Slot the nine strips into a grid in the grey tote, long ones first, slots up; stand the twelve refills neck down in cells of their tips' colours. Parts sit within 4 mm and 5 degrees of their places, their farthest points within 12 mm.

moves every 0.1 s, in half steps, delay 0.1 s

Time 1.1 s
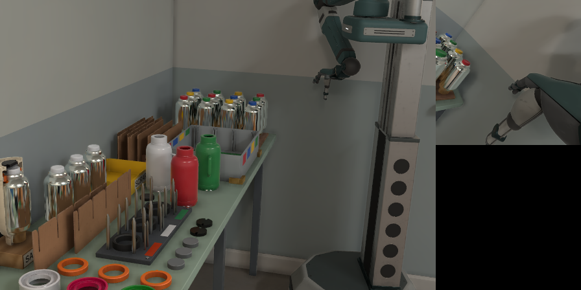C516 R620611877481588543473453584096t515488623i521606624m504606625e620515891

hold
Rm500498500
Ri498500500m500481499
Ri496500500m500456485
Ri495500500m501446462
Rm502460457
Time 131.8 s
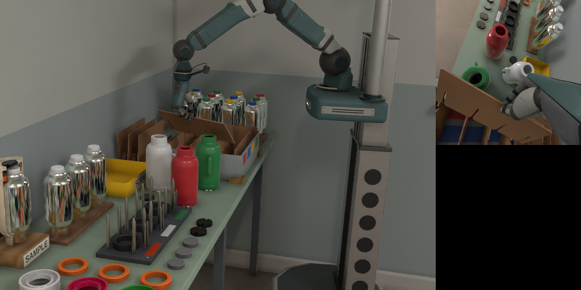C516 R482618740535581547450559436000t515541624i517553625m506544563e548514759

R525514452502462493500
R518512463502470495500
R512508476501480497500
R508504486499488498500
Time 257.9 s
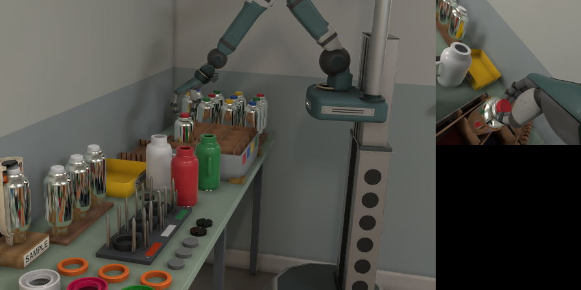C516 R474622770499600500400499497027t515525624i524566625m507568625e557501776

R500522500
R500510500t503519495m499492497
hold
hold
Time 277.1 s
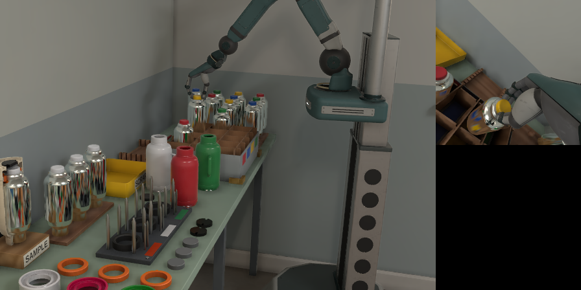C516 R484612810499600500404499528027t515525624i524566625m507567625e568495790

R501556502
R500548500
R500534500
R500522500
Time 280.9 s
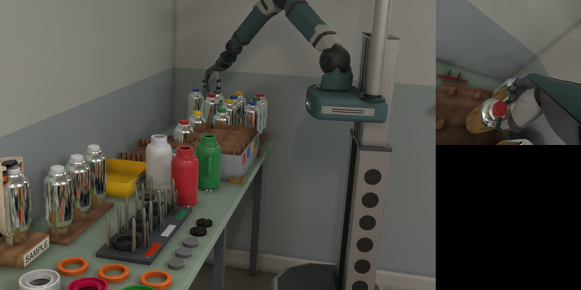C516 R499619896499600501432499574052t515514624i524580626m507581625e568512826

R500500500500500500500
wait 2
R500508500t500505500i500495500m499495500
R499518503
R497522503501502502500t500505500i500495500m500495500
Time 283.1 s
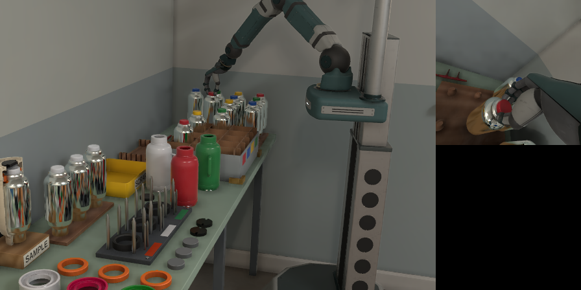C516 R499620897499600501433498574027t515524624i524566625m507567625e568511826

R499414498
R500398494
R500394483499498498500
R500396470499496498500
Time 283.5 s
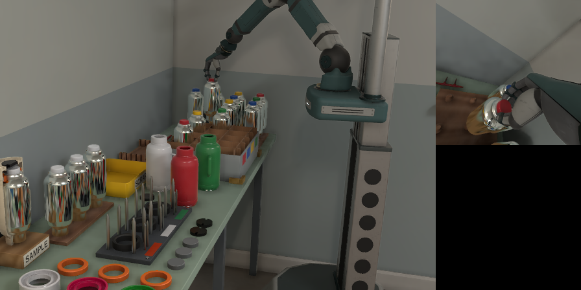C516 R499600896498600501433498574027t515524624i524566625m507567625e574502819

R497404452500494500500
R497416435500492500500
R497432418500490500500
R495450406499486498500
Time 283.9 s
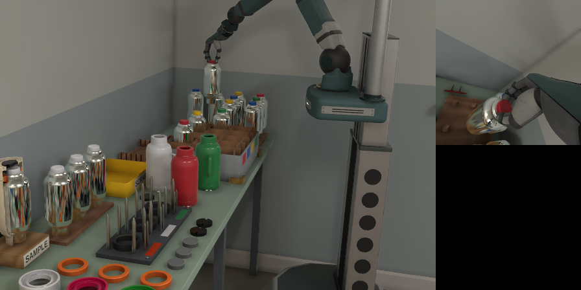C516 R498580884498600501429498570027t515524624i524566625m507567625e582493807

R494470398499484498500
R493484391498484501500
R495494389498484501500
R494498387499482498500
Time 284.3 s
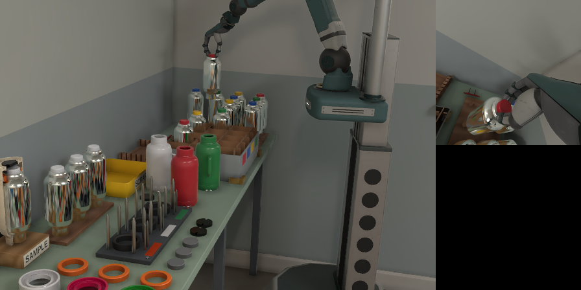C516 R498574862498600501421498561027t515524624i524566625m507567625e589487795

R492500388499480498500
R492502388499480498500
R491502386498478501500t503518496i498491498
R492500383498478501500
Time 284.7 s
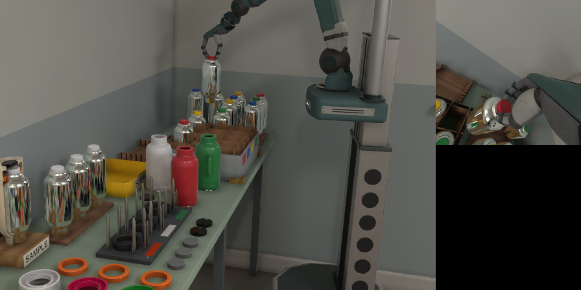C516 R497574838499600501413498548027t515524624i524566625m507567625e595484787

R493500385497478499500
R493502385499476498500
R491502384500474500500
R491502384498474501500
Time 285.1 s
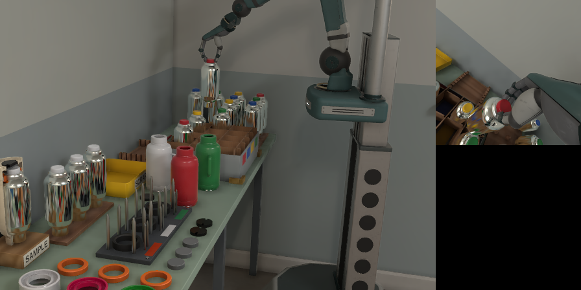C516 R496574814499600501405498532027t516525624i524566625m507567625e601482782

R492502383498474501500
R493504385498474501500
R493512385497474499500t500517495
R493518390497476499500
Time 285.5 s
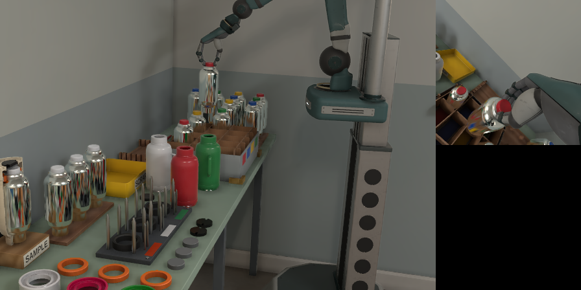C516 R495575790498600501401498513027t516525624i524566625m507567625e603482779

R495530395498476501500
R496544403498478501500
R496558422500482500500
R496564444500488500500
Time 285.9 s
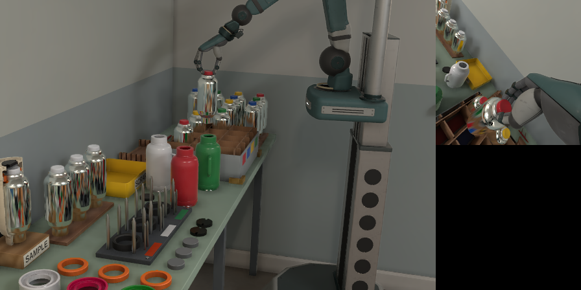C516 R495582770498600500400498496027t515525624i524566625m507567625e597483777

R498556467498494501500
R499538485
R500520494
hold
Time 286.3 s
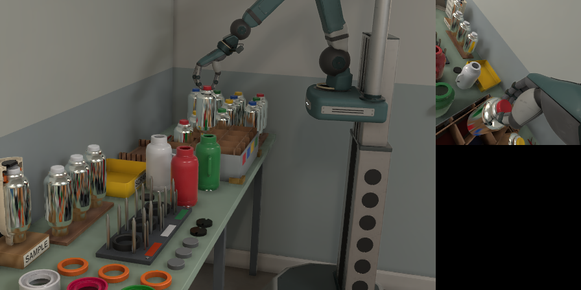C516 R494593764498600500400498492027t515525624i524566625m507567625e591484776

hold
hold
hold
hold
hold
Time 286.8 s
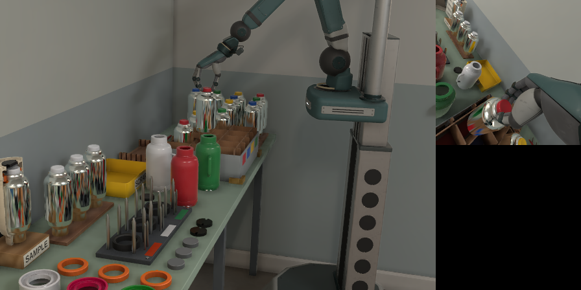C516 R494593764498600500400498492027t515525624i524566625m507567625e591484776

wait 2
R501510502
R501524502
R502538499
R502546499
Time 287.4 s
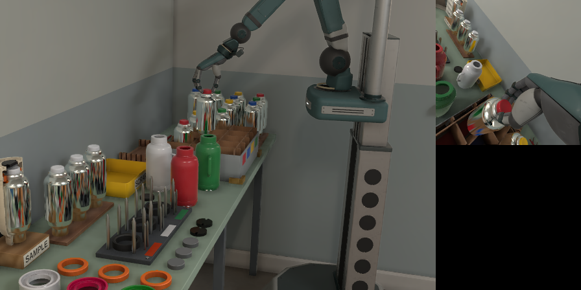C516 R494597764498600500400498492027t515525624i524566625m507567625e587485776

R502546499
R500546500
R500544500
R500544500
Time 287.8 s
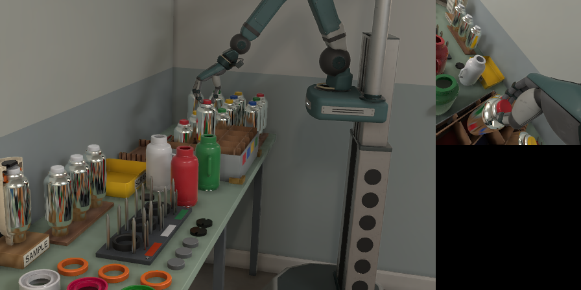C516 R494607764498600500400498492027t515525624i524566625m507567625e579488775

R501550502
R501558502
R501556502
R500548500
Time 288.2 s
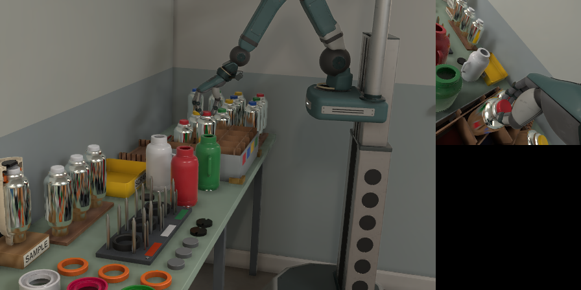C516 R495619764498600500400498492027t515525624i524566625m507567625e570493774

R500534500
R500522500
R501512502
hold
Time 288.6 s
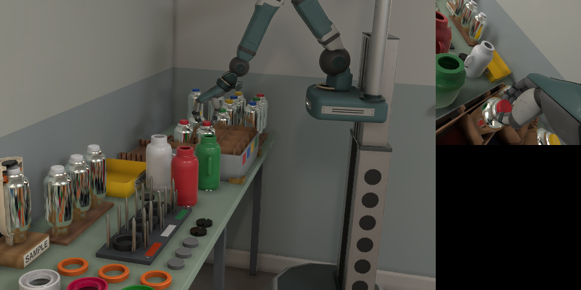C516 R495626764498600500400498492027t515525624i524566625m507567625e565496774

hold
hold
R500500500t501513497i499493498m499494498
R500498500t500504499i500498499m500498499
R500496500t500499500i500501500m500501500
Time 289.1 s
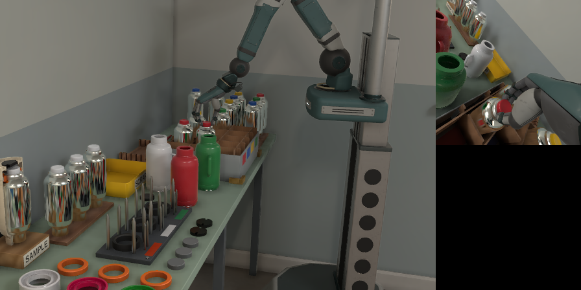C516 R495626764498600500400498492028t515524624i524566625m506568625e565496774

R500494500t500497500i500503500m501503500
R500486500t500496500i500505500m500505500
R501474502t500488500i500514500m500512500
R502456510500502500500t500492500i500511500m500510500
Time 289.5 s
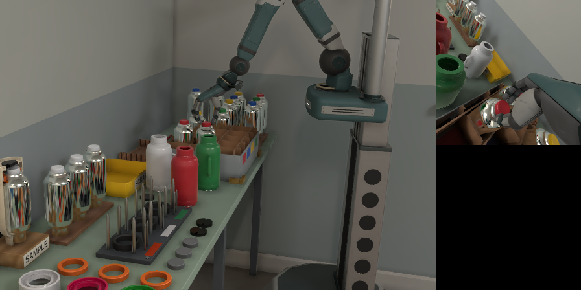C516 R495623764498600500400498492041t515518624i524574625m507575625e568494774

R505446526499506498500m500506500
R515458556499514498500
R522478586500520500500
R523492602500524500500
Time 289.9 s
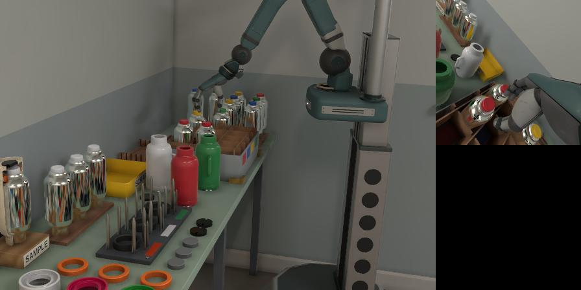C516 R497614776498600500400498502052t515513624i524580625m507580625e577489778

R525498606502526499500
R526500608502526499500
R526500610502528499500
R526500610500528500500
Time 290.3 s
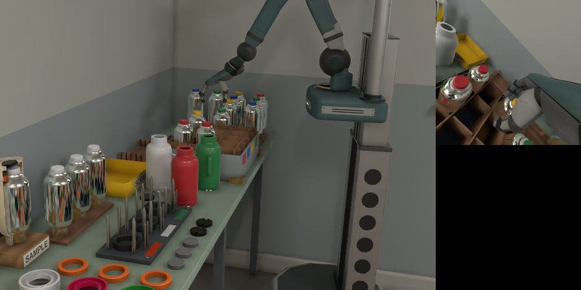C516 R503614798499600500402499522052t515513624i524580625m507580625e580488785

R526500610502528499500
R526500610502526499500
R527500612502526499500
R527500612502526499500
